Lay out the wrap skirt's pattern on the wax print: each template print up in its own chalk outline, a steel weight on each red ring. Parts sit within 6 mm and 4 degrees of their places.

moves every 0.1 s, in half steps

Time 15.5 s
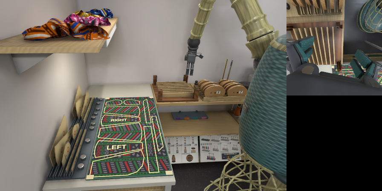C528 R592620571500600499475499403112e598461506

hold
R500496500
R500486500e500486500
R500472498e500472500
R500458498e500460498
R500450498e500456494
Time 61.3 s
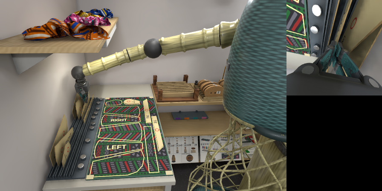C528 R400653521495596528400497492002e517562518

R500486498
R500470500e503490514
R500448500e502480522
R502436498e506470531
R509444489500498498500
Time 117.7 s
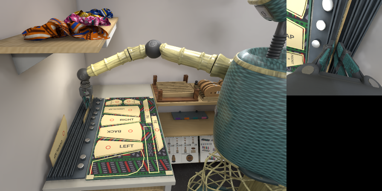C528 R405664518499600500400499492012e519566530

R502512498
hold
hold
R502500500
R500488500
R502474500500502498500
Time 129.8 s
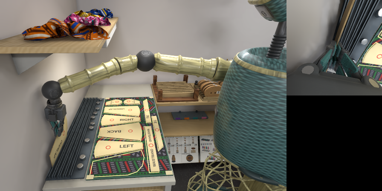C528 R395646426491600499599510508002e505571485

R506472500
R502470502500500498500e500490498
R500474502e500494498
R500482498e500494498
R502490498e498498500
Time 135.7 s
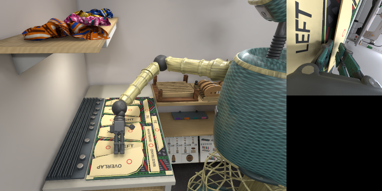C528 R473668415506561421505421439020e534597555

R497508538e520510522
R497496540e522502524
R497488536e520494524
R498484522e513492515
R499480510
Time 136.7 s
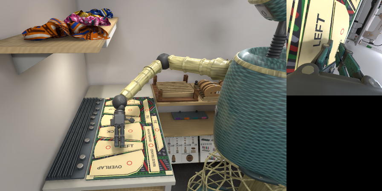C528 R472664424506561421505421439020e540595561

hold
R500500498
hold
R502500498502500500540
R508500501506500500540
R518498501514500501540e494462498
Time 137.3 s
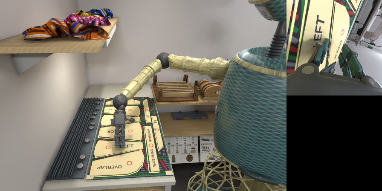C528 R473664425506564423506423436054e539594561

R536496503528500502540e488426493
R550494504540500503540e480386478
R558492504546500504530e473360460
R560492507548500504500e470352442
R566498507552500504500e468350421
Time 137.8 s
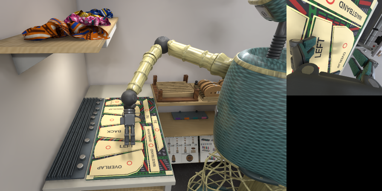C528 R488663426503587452507451413104e534565553

R572502506558498502500e462350393
R576510506558498502500e462362373
R578522506554500504500e464390367
R575532510544500503500e467430379
R567538509530500502500e473464412
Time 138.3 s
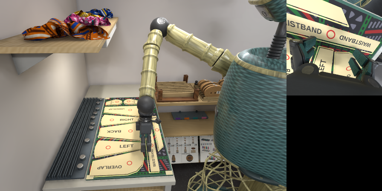C528 R508668428499600494508494400104e525534523

R554534506518498499500e480486442
R534522503e488500471
R518510501e495502490
R510506501e496504494
Re498504498
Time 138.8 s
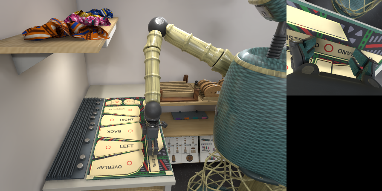C528 R515673429500600499509499400104e522532516

hold
R500500500
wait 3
R502504500
R502514502
R502518502
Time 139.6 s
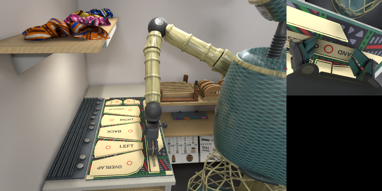C528 R515674429500600499509499400104e522533515

R500512500
hold
R500508498
R500506498
R500506498500500500500
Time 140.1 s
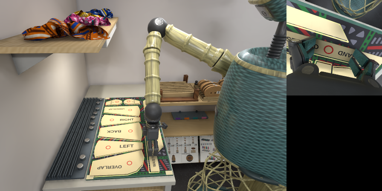C528 R515675429500600500509500400105e522533515

R498506498
R496506500
R494504500500502500500
R492504497
R494506498
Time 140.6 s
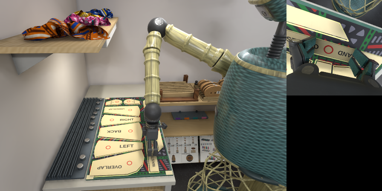C528 R514675429500600500508500400105e522533514

R496506500
R496504500
hold
hold
hold
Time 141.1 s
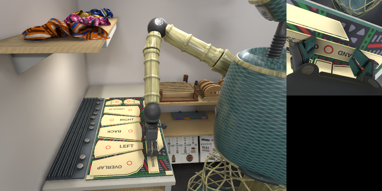C528 R514675429500600500508500400105e522533514

R498492500
R498478500500500500503
R500464498
R500456498e519476516
R500460500
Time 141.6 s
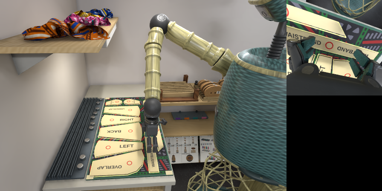C528 R513667429499600500508500400108e524529516

R500468502
R500478500
R500488498
hold
R500498500
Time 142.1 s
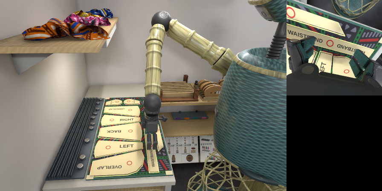C528 R513663429500600500508500400108e527525517

hold
hold
hold
R488498495500500500460
R473496488500500500460
R448496478500502500460e485518491
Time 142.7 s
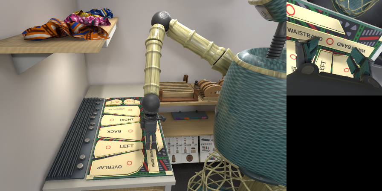C528 R511662427500600500508500400081e526526517

R424498468500500500460e477528484
R407500459498500500474e472532472
R395502454e471534462
R391500453e469538459
R391500453e469540457
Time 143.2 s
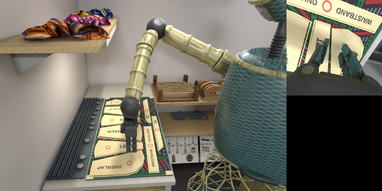C528 R486662417500600500508500400039e519535509

R389500453e468542451
R388502449e468546445
R389502451e470548444
R389504453e471552440
R389504453e473552436
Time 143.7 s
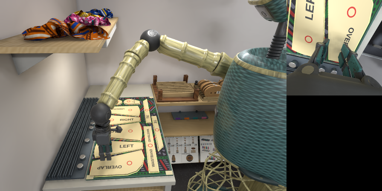C528 R456662404501600500508500400039e511548494

R391504455e475554432
R401504462e481548436
R414504471e484546443
R441502483
R469502492
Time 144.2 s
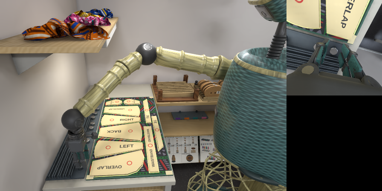C528 R432663395501600500508499400039e506561479

R484500499
R492500499
hold
R498500498
hold
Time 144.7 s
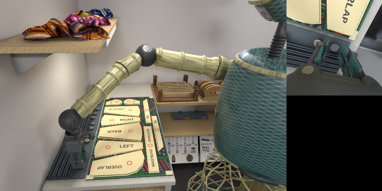C528 R429663395500600500508500400039e505562477

hold
hold
R500510500
R498520500
R498528498
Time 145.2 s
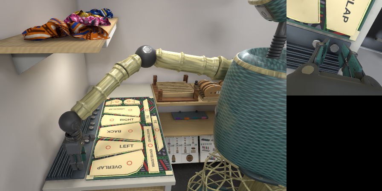C528 R429666395500600500508500400039e505563476

R500526500
R502520498
R500512498500500500479
R500506498
R500502500
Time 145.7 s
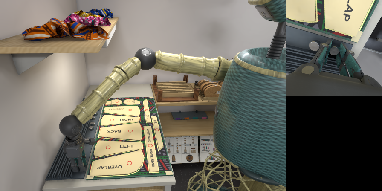C528 R429670394500600500508500400025e505566475

hold
R500498500
R500486500500500500492e501498508
R502474500
R512466503
R526464504
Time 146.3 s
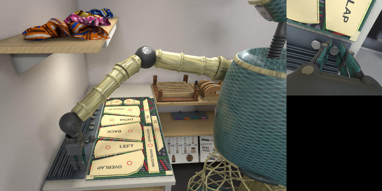C528 R430666395500600500508500400025e505563477

R550476506
R575492510e511458541
R599500514e514456551
R613498515e518450550
R621498515e521448544
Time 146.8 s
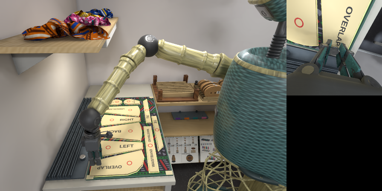C528 R451663398499600499508500400025e509550488

R621498515e521450538
R619498515e520456532
R611498517e520458526
R593500513e517466517
R567502509e511476511
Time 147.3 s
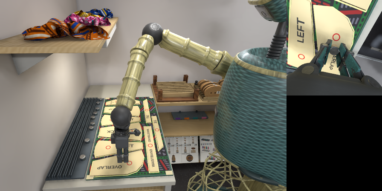C528 R481663402499600499508499400025e514538496

R540512505e502494502
R518522501e496508500
R506526498e492516493
R500524498e494512496
R500514500e496508496
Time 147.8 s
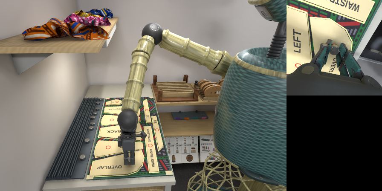C528 R487668402500600499508499400025e514539495

R500506500e498504498
R500502500e498504498
R500502500
hold
hold
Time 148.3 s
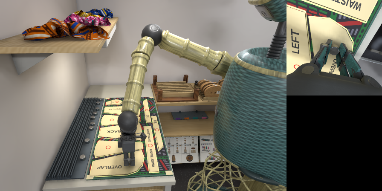C528 R487670402500600499508499400025e513540495

hold
R500502500
R500504500500500502514
hold
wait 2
R500498500
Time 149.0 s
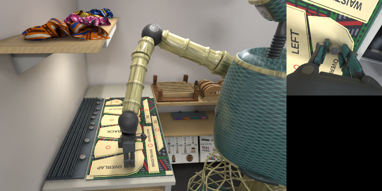C528 R487670402499600499508499400039e513539494

R500488500
R500474500
R492466501
R480468502e505494512
R458482505e497512510
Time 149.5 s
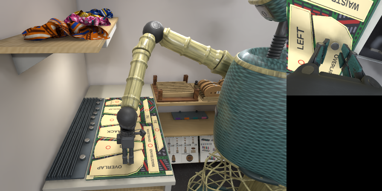C528 R485664403499600499508499400039e515536496

R435496507e492524505
R415502507e488532499
R401500510e486538497
R393500512e485542493
R393500512e483544487
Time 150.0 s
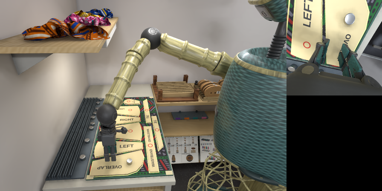C528 R461663405500600499508500400039e512545496

R395500510e483542481
R395498510e484542477
R403500511e486538475
R419502510e486536473
R445502506
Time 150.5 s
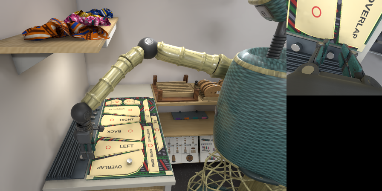C528 R435663408500600499508499400039e508557491

R470502502
R486500499
R494500500
R496500500
R496500500500500500500
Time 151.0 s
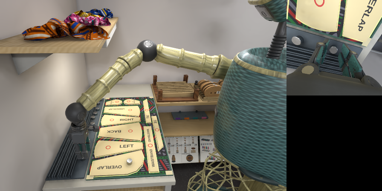C528 R430664408499600500508500400039e507559489

hold
R500500500
hold
hold
R502518500
R502534500
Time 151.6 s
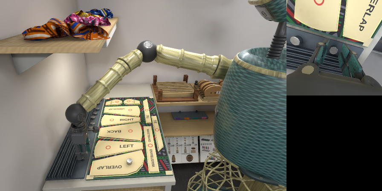C528 R430666408499600499508500400039e507560488

R500534500
R500522500500500500479e496516498
R502510498e498512502
hold
R500500500
R500498500
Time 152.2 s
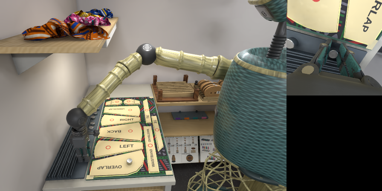C528 R430670408500600499508499400027e506563488

R500488500
R502474502
R510464507
R521464516
R544478531e514466547
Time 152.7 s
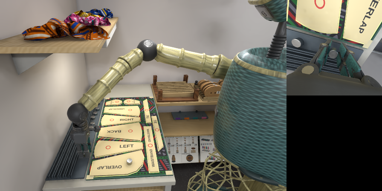C528 R432664410499600500508500400027e507558491

R567492547e521462566
R587500563e528460580
R593498567e534458583
R582498558e531462567
R561500543e522476548
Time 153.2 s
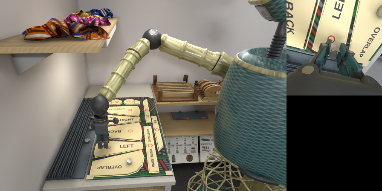C528 R453663425498600499508499400027e515546510

R534512523e510496525
R515522511e500508506
R506528504e494514498
R502522502e494514498
R500516500e496510498
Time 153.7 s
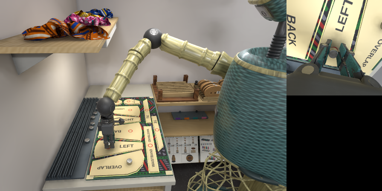C528 R458668429500600499508499400027e516547513

R500508500e498504498
R500502498e498502496
R500500496e498502498
hold
hold
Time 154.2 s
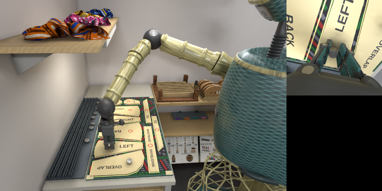C528 R458670429500600499508499400027e515548513

hold
hold
R500500500
R498502500500500500512
hold
hold
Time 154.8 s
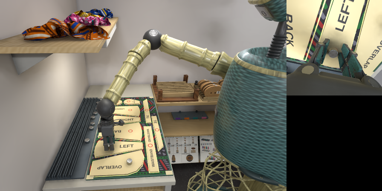C528 R458670429500600499508499400039e515549513

R502500500
R502498500
R500486500
R498474500
R492468501
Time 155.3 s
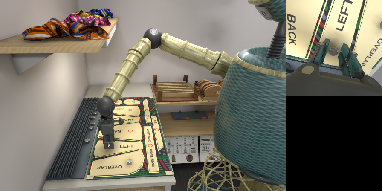C528 R458667429499600499508499400039e516547513

R481468507e506492506
R461480513e500508504
R440496519e492522497
R420502524e487532491
R410500527e485536487
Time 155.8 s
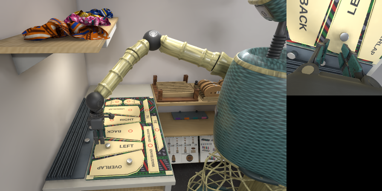C528 R442663433500600499508499400039e515550513

R414500527e485534483
R426500524e487532485
R448502518e491524489
R471504510e495512492
R488502503e496506494
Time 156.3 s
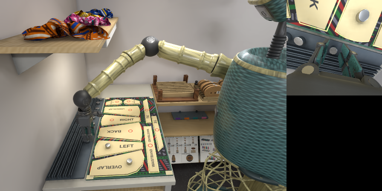C528 R428664438500600499508499400039e512557509

R494500500
R496500500
hold
hold
hold
R500518500
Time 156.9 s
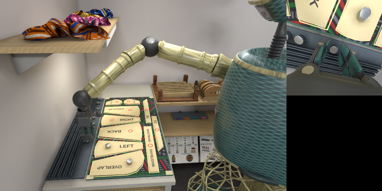C528 R427664438500600499508500400039e512558509

R498536500
R498536500
R498524500502500500479
hold
hold
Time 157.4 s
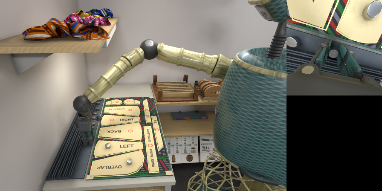C528 R427671438500600500508500400027e510561507

R500500500
R500498500
R500486500e503498508
R502474498
R512466499
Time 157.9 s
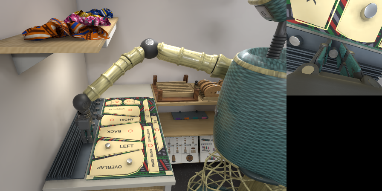C528 R427667438499600500508500400027e511560508

R526466498
R552476496
R581490494e523462538
R605498494e527460544
R619498493e529454540
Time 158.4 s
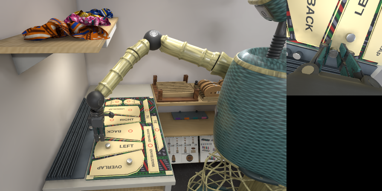C528 R447664437499600500508500400027e516550516

R627498492e529452534
R629500492e530456532
R627498492e528456526
R629498492e527458520
R629498494e523460514
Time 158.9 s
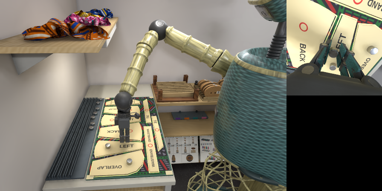C528 R482663435499600500508500400027e524537523

R629500492e521462510
R623498489e518464503
R617500491e514470497
R597500493e508478495
R571502493e504486494
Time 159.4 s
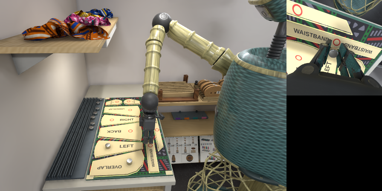C528 R512663433499600500508500400027e528528523

R540510495
R518522497
R504524498
R500524500
R500516500
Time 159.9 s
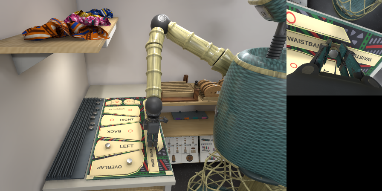C528 R516669433500600500508500400027e526529520

R500508500
hold
R500500500
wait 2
R500500498
R500504498498500500512
hold
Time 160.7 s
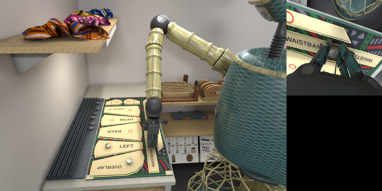C528 R516670433500600500508500400027e526530520

hold
hold
R500496500
R500486500e506494506
R500474500e511488513
